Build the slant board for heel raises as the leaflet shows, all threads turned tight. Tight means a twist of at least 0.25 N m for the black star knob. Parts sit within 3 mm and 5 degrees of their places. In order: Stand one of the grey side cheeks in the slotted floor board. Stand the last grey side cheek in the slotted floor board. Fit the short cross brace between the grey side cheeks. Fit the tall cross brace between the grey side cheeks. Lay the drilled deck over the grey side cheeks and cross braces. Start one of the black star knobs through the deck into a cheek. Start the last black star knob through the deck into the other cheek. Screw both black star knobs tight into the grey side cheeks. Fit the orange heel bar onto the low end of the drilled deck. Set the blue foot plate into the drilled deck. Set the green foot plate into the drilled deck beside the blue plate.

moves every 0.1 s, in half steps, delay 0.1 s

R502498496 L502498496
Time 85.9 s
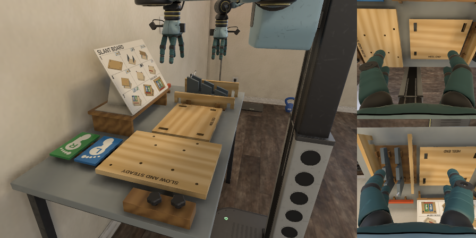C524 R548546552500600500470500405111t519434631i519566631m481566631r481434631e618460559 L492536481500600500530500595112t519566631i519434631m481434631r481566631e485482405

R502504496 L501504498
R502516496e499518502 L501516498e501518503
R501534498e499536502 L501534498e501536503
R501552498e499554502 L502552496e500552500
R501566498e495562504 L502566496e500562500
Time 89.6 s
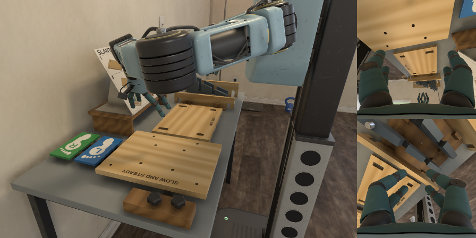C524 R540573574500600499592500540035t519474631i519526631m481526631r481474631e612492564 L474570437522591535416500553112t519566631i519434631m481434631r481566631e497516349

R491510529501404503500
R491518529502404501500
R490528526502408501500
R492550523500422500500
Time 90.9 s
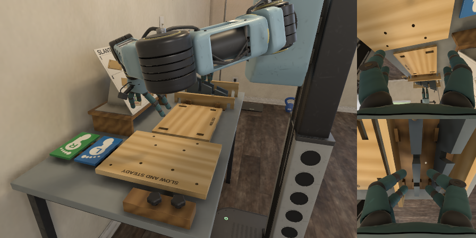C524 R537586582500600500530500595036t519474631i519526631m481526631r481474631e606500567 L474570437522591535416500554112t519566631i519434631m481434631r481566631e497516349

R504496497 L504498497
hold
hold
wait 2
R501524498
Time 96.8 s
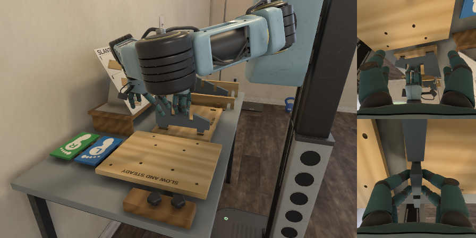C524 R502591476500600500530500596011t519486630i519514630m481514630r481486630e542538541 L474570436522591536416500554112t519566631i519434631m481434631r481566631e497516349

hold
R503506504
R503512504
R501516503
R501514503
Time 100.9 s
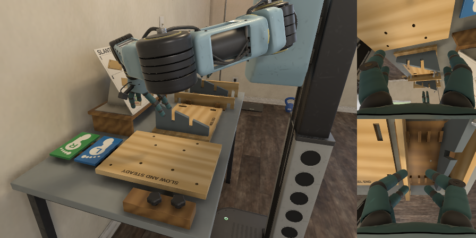C524 R536576579500600499530501595032t518476631i519524631m481524631r481476631e608501567 L474570436522591535416500554112t519566631i519434631m481434631r481566631e497516349

R543538617
R527562575
R514558533
hold
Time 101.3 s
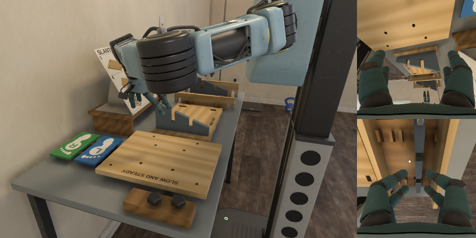C524 R543582598500600499530501595032t518476631i519524631m481524631r481476631e608501567 L475570437522591535416500554112t519566631i519434631m481434631r481566631e497516349

hold
hold
hold
hold
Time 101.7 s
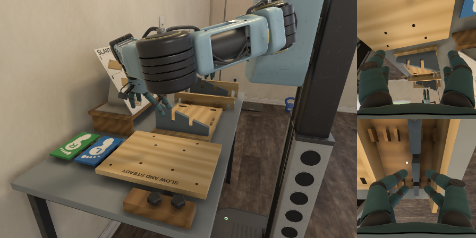C524 R543585599500600500530500595032t518476631i519524631m481524631r481476631e607502567 L475570436522591535416500554112t519566631i519434631m481434631r481566631e497516349

hold
hold
R500498496
R498498495
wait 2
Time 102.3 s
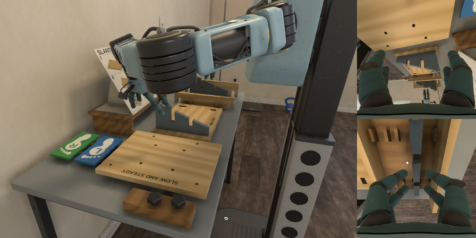C524 R543585598500600500530500596032t518476631i519524631m481524631r481476631e607502567 L475570436522591535416500554112t519566631i519434631m481434631r481566631e497516349

hold
hold
R503524499
R503550499
R503570499
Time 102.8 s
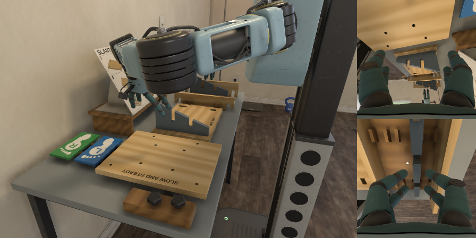C524 R543587598500600500530500595032t518476631i519524631m481524631r481476631e607502567 L475570436522591535416500554112t519566631i519434631m481434631r481566631e497516349

R503568499
R501550498
hold
hold
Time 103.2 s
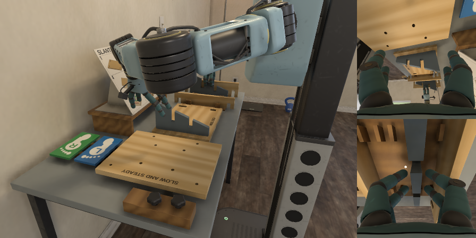C524 R543597598500600500530500595032t518476631i519524631m481524631r481476631e604506568 L474570437522591535416500554112t519566631i519434631m481434631r481566631e497516349

hold
hold
Rt500506500i500495500m500495500r500505500
Rt500502500i500498500m500498500r500502500
Rt500509497i500486496m500486496r500514496
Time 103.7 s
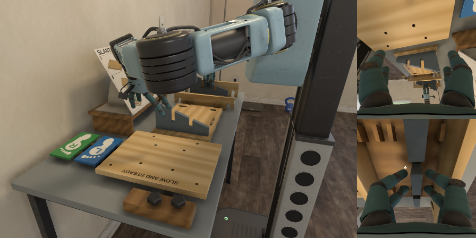C524 R543598598500600500530500596030t518477631i519523631m481523631r481477631e603506568 L474570436522591535416500554112t519566631i519434631m481434631r481566631e497516349

Rt500505500i500496500m500496500r500504500
Rt500503501i500497501m500497501r500503501
Rt500497502i500503502m500503502r500497502
Rt500506497i500489496m500488496r500511496
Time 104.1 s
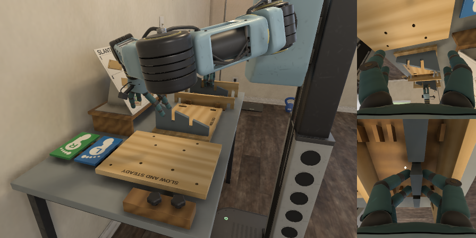C524 R543598598500600500530500595017t518484631i519517630m481517630r481483630e603506568 L474570436522591535416500554112t519566631i519434631m481434631r481566631e497516349

Rt500518492i500473487m500473487r500527487
Rt500523488i500467481m500467481r500533481
Rt500520490i500470483m500470482r500531482
R502492496
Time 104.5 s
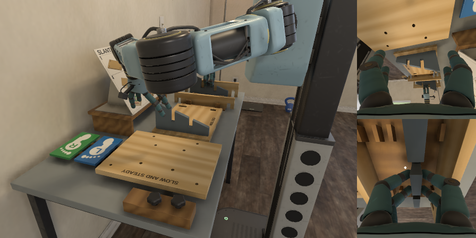C524 R543598598500600500530500595012t518486630i519514629m481514630r481486630e603507568 L474570437522591535416500554112t519566631i519434631m481434631r481566631e497516349

R501464498m500470482
R501428498t500519491
R501394498
R500374491
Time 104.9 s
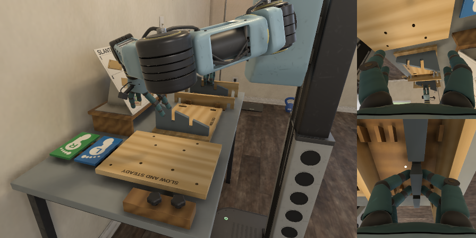C524 R543594598500600500530500595011t518486629i519514630m481514630r481486630e605505568 L474570437522591535416500554112t519566631i519434631m481434631r481566631e497516349

R492374468e531472490
R481390439e525484491
R465432398
R454472367
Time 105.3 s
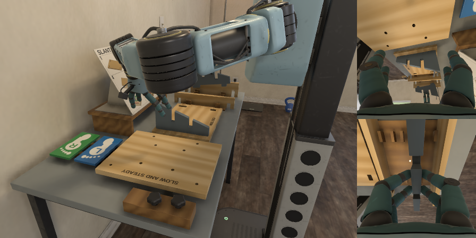C524 R541575595500600500530500595011t518486629i519514630m481514630r481486630e610500566 L475570436522591535416500554112t519566631i519434631m481434631r481566631e497516349

R446502345
R445514335
R444520332
R446526338
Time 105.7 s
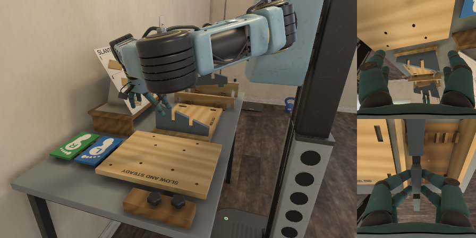C524 R533573573500600501530499595011t518486629i519514630m481514630r481486630e608501567 L474570436522591535416500554112t519566631i519434631m481434631r481566631e497516349

R453546358
R463566386
R476582423
R487584457
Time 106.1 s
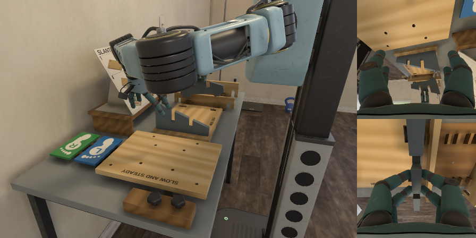C524 R525579551501600501530499595011t518486629i519514630m481514630r481486630e598509569 L474570436522591535416500554112t519566631i519434631m481434631r481566631e497516349

R497562480
hold
hold
hold
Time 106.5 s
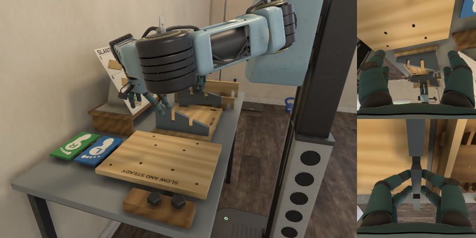C524 R523590545500600500530500595011t518486629i519514629m481514630r481486630e593514569 L474570436522591535416500554112t519566631i519434631m481434631r481566631e497516349

hold
hold
R502496501503500511500
R504490502505498519500
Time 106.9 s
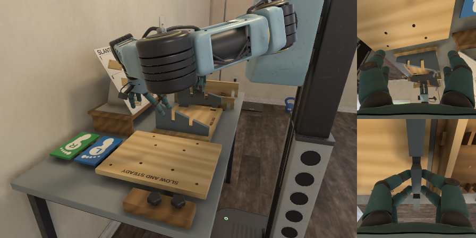C524 R524591545499600500530500595011t518486629i519514630m481514630r481486630e593514569 L475570436522591535416500554112t519566631i519434631m481434631r481566631e497516349

R504490502505498521500
hold
hold
hold
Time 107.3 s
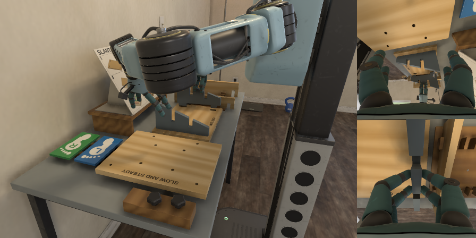C524 R524590546490599503529500596011t518486629i519514630m481514630r481486630e597511569 L475570436522591535416500554112t519566631i519434631m481434631r481566631e497516349

hold
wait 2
R503496499
hold
R503496499
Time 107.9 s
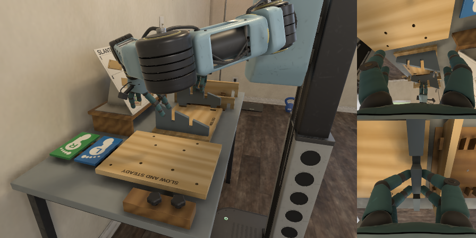C524 R524590546490599503529501596011t518486629i519514630m481514630r481486630e598511569 L474570436522591535416500554112t519566631i519434631m481434631r481566631e497516349

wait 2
R501504498
R501510498
R501514498
R501512498
